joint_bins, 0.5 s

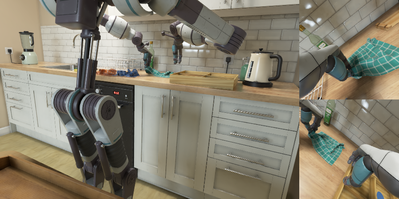R joints 70 39 -62 107 41 -80 50, 723 -100 1047, -1 0 -100, 99 14 -1, 55, tips 21 21 153, 30 96 155, 6 96 154. L joints 108 40 -121 89 58 -41 65, 823 202 986, 1 1 -100, -100 9 -1, 0, tips 24 -47 153, 26 -66 155, 6 -57 153. Torso joints 552. Base. Camera -654 -606 1128, 86 45 -25, 47 -88 3

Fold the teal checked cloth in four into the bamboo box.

130 98 119 93 111 133 135 120 128 127 128 128 128 128 128 128 128 128 128 128 128 128 128 128 0 128 128 128 128 128 128 128 128 128 128 128 128 128
